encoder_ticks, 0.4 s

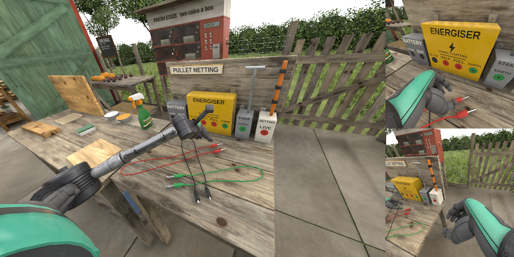R joints 51 65 -10 113 -89 73 -135, 522 -227 246, -2 65 -76, 100 3 0, 23, tips 15 28 124, 21 66 126, 4 66 125, -12 66 122, -27 68 109. L joints 52 53 -41 113 29 -71 99, 620 214 67, 38 -43 -82, -75 -66 0, 11, tips 15 -28 124, 15 -65 125, 6 -44 75, -10 -40 66, -21 -39 60. Torso joints 173. Base. Head 27 23. Camera 180 42 435, 72 42 -55, 44 -89 -10
2624,2790,1929,3333,1040,2876,512,23,15,28,124,21,66,126,4,66,125,-12,66,122,-27,68,109,2638,2650,1579,3331,2375,1240,3174,11,15,-28,124,15,-65,125,6,-44,75,-10,-40,66,-21,-39,60,173,0,0,2048,2353,2304

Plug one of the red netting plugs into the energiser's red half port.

2623,2790,1929,3332,1041,2876,512,22,15,29,124,21,65,126,4,65,125,-12,66,122,-27,68,109,2636,2648,1575,3324,2372,1250,3165,12,15,-28,125,15,-66,125,6,-44,74,-10,-40,66,-21,-39,60,173,0,0,2048,2353,2304
